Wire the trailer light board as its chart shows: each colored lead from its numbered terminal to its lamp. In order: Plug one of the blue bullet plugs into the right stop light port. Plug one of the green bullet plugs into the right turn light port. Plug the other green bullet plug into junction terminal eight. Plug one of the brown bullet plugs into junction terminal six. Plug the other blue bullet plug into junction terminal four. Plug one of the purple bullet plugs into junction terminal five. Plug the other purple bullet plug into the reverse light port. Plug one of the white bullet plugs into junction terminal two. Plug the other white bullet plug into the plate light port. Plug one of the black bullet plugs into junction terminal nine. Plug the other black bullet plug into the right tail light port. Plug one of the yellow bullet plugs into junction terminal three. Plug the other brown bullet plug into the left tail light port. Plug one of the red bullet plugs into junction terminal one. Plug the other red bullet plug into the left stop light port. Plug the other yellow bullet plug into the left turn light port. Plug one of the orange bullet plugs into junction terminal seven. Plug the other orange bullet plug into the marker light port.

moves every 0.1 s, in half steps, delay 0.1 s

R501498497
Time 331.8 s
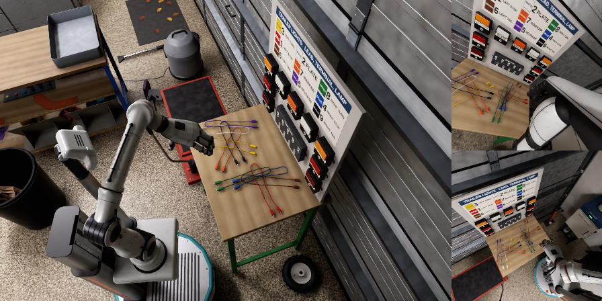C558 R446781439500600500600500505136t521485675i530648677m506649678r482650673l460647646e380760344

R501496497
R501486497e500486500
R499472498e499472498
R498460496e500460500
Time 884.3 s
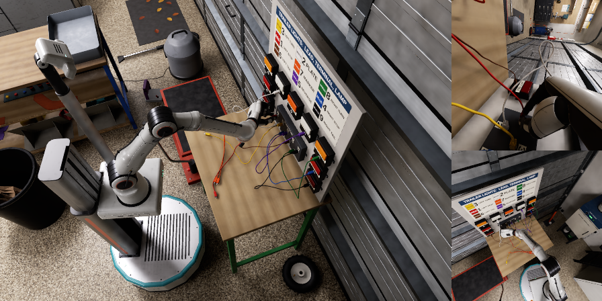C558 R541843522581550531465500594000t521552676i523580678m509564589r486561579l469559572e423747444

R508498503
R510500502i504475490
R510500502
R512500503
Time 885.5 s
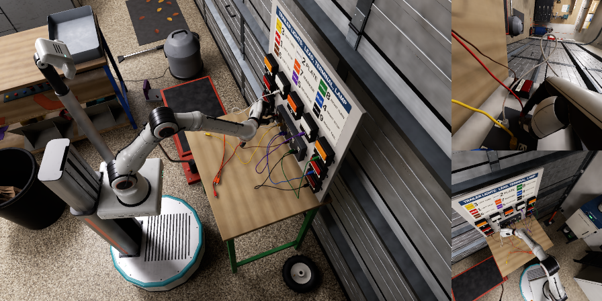C558 R542843523581550531465500593000t521552676i524580678m509564589r486561579l469559572e424748444

R497498499
R495498498
R495498498
R495498498
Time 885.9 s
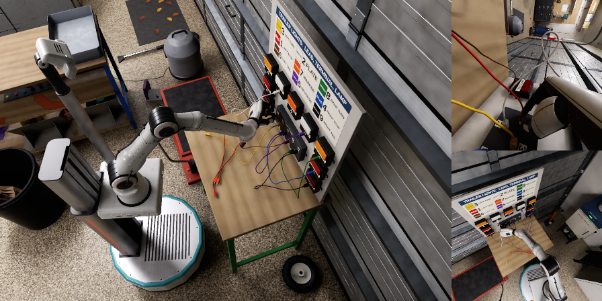C558 R542843523581550531465500594000t521552676i524580678m509564589r486561579l469559572e424748444

hold
hold
Rt501512497i501487496
R496498497t501500500i500500501
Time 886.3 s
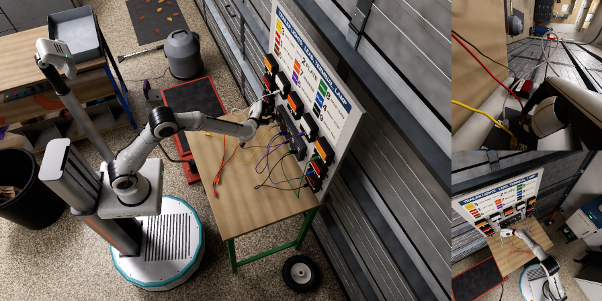C558 R542844523581550531465499594000t521552676i524580678m509564589r486561579l469559572e424748444

Rt500499500i500501500
Rt500499499i500502499
Rt500499499i500502499
Rt501498500i500503500
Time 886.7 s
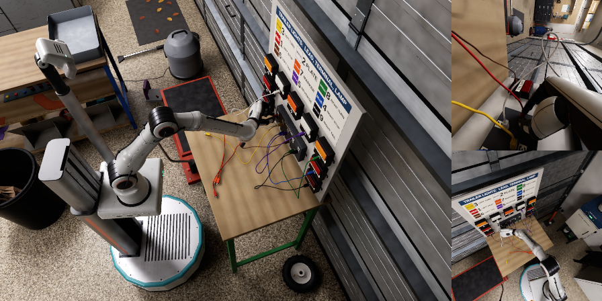C558 R542844523581550531465500594002t520550676i524582678m509564589r486561579l469559572e424748444

Rt501495500i499506500m500498506r500498505l501498504
Rt501495501m500499506l500498504
Rt500497501i498503500m500498511r500497510l501497508
Rt500500501m500500506l500499505
